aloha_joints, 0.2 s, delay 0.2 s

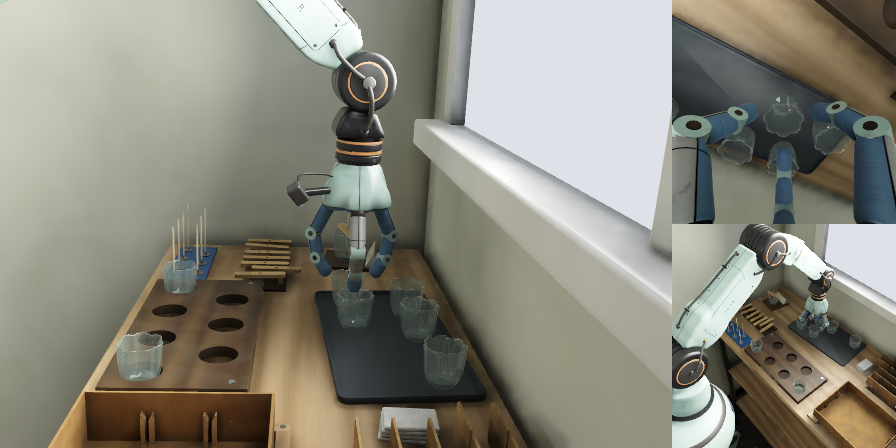R joints -4 43 85 -1 45 -86, 557 39 86, -1 0 -100, 0 100 0, 61, tips 0 -38 146, 33 19 146, -33 19 146. Torso joints 282. Base. Camera 475 -847 390, 6 96 -26, 100 -5 4
[-0.066, 0.755, 1.477, -0.010, 0.788, -1.497, 0.43, 0.000, -0.038, 0.146, 0.033, 0.019, 0.146, -0.033, 0.019, 0.146, 0.282, 0.000, 0.000, 0.000]

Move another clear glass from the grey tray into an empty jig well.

[-0.073, 0.768, 1.452, -0.008, 0.795, -1.492, 0.42, 0.000, -0.038, 0.146, 0.034, 0.019, 0.146, -0.033, 0.019, 0.146, 0.282, 0.000, 0.000, 0.000]
